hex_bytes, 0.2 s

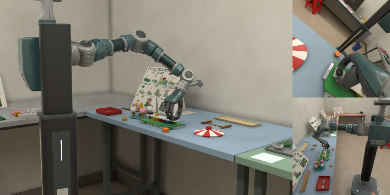R 146 368 1773, 0 100 1, -75 1 -67, 33, tips 15 23 124, 24 71 126, 7 71 125, -10 40 66, -22 39 60. Base. Camera 424, 0 15 99, 100 0 0

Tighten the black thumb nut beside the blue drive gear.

7FC80180880A8102DDA65800800800800800800800800800800800800800800800800800800
